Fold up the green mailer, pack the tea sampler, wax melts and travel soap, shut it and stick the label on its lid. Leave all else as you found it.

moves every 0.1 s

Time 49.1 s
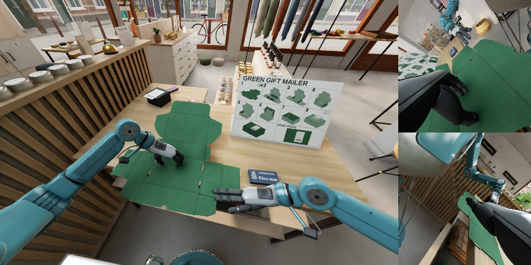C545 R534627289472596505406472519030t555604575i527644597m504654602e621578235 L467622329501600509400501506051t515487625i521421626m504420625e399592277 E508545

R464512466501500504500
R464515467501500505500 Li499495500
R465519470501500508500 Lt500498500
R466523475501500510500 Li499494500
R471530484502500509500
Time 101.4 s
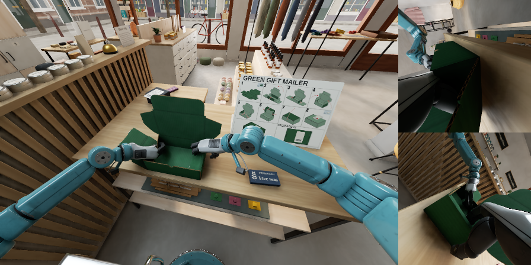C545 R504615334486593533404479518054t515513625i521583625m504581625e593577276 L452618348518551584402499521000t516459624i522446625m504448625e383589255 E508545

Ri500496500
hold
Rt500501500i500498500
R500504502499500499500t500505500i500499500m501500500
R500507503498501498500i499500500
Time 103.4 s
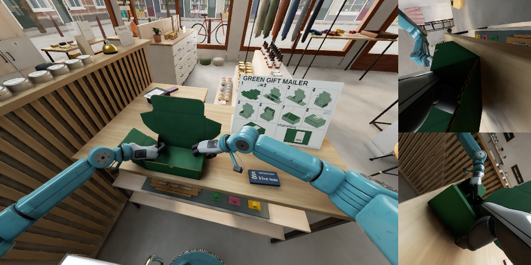C545 R504621337492596528403486520035t516532625i522583625m504582625e589578278 L452618348518551584402499521000t516459624i522446625m504448625e383589255 E508545

Rt500504500
Rt500504500
Rt500504500
Rt499504499
Rt500507497i499494500m500497500
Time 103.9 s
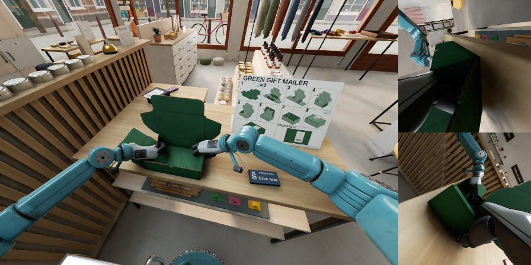C545 R504621337492596528403486520031t515536625i522583625m504582625e589578278 L452618348518551584402499521000t516459624i522446625m504448625e383589255 E508545

Rt502519492i499485499m500492499
Rt504529485i499477496m501488497
Rt504530485i499480496
R496499500500500500500t504529485i499485496m500492498
Rt504525487
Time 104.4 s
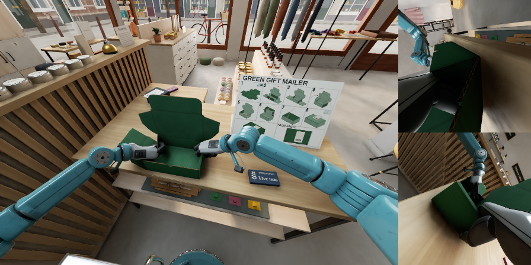C545 R506621337493596528403487521005t515548621i520566623m504569622e590577278 L452618349518551584402499521000t516459624i522446625m504449625e383589255 E508545

Rm500496500
hold
Rt504524487i500490497
R493499500
hold
Rt504525487i500488497m500495499
Rm500495498
hold
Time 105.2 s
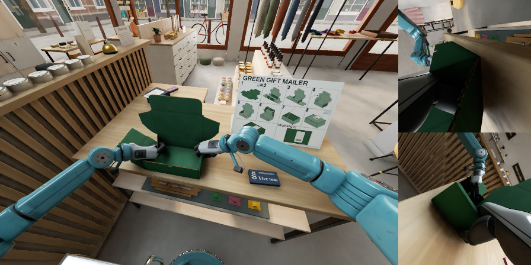C545 R505622337493596528403487521004t515548622i521566624m504568623e589578278 L452618349518551584402499521000t516459624i522446625m504449625e383589255 E508545

hold
R495496499507500499500t504522489i500490497
R495494498514501498500t503515493i500495498m500498499
R495494498518501498500t502511496i500498500m500500499
R496495498519501497500t501508497i500499500m500501500
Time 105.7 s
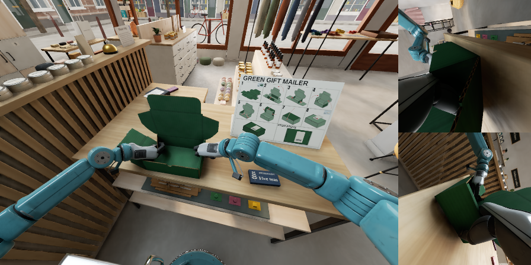C545 R505620337497589546403487520006t516547623i521567624m504569623e591580275 L452618349518550585402499521000t516459624i522446625m504449625e383589255 E508545

R496495498519502497500t501506498i500501500
R496497498519502497500t500505498i500502500m500501500
R497498498519502498500t499504498i500502500
R497498498518502498500t499506498m500499500
R497498499512501498500m500499500
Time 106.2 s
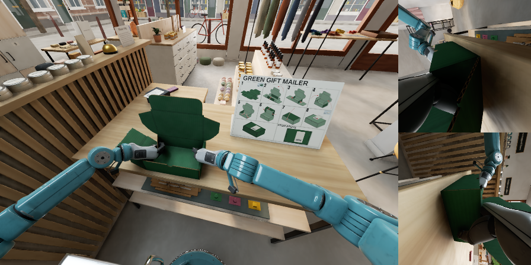C545 R505618337505571570403486520011t517545624i521570624m504571624e591589267 L452618348518551584402499521000t516459624i522446625m504449625e383589255 E508545

Rt499506498
hold
hold
Rt499514494i500495499m500497499
Rt500525488i499487497m500493498
Rt502531483i499483495m500491497
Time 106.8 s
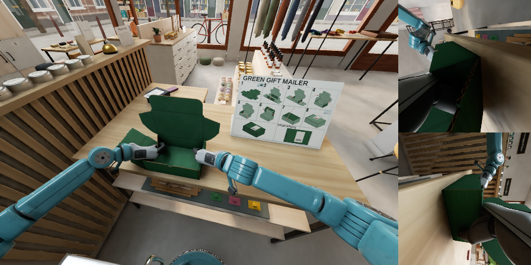C545 R505618337505570571403487520005t517547623i521566624m504568623e590590266 L452618348518551584402499521000t516459624i522446625m504449625e383589255 E508545

Ri499487496
Rt502529484m500493497
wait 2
R497502500t501524488i500491497m500494498
R497505500t500520490i500493498m500495498
R497508500t500518492i500495499m500496499
R497510500t500517493i500496499
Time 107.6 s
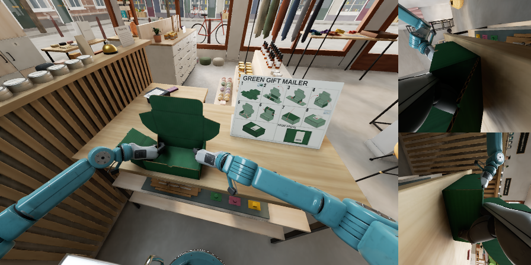C545 R505619337505570572403486520005t516547623i521565624m504567623e590590266 L452618349518551584402499521000t516459624i522446625m504449625e383589255 E508545

R497510500t500516493i500497499m500497499
Rt502518492i500495499m500499501
hold
Rt503517492i500496499
Rt503517493
R498511501t502513495i500498500m501500500
R497513501t502511496i500500501m500501500
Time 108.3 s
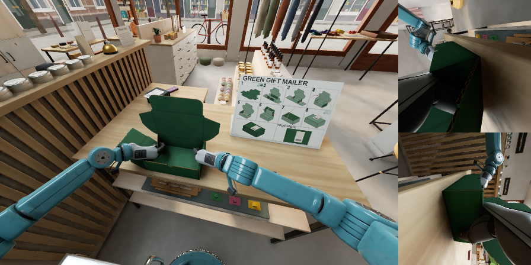C545 R505619337504570571403485520006t514546624i521565624m504568624e590590266 L452618349518551584402499521000t516459624i522446625m504449625e383589255 E508545

R498515501t502510496i500501500
R498516501t502509497i500502500m500502500
R498517501t502508497
Rt502507497i500502500
R499514501t503507498
